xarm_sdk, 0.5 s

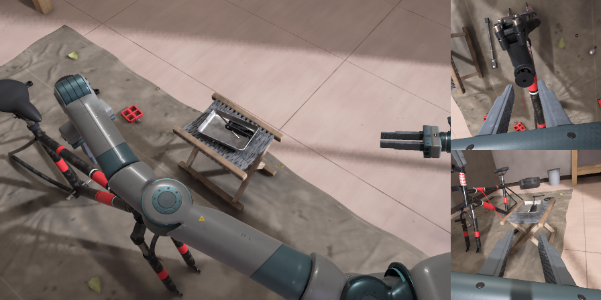R 649 -87 435, 33 91 -26, 85 -41 -33, 45. L 563 794 607, 7 -1 -100, -65 76 -5, 42. Camera -166 537 1596, 58 -7 -81, -11 -99 1
right.set_servo_cartesian([649.5, -87.2, 434.8, -128.0, -65.2, 15.1])
right.set_gripper_position(297)
left.set_servo_cartesian([563.2, 794.1, 607.3, -177.0, 2.9, -139.1])
left.set_gripper_position(281)

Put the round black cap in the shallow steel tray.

right.set_servo_cartesian([649.5, -87.3, 434.9, -127.9, -65.3, 15.1])
left.set_servo_cartesian([562.6, 791.8, 597.5, -176.5, 3.0, -140.5])
